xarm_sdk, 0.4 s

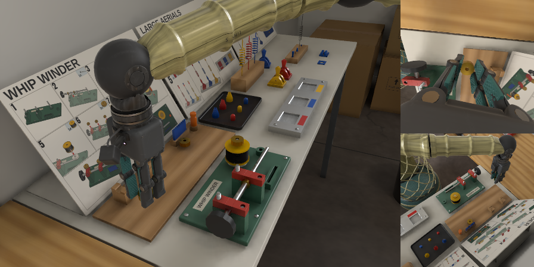R 861 269 114, 1 0 -100, 96 -27 1, 27. Camera 557 653 537, 36 -75 -55, -91 -40 -5
arm.set_servo_cartesian([860.8, 268.9, 113.5, 179.6, -0.4, 74.1])
arm.set_gripper_position(201)

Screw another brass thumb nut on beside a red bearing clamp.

arm.set_servo_cartesian([819.4, 247.5, 128.1, 179.7, -0.2, 120.9])
arm.set_gripper_position(2)
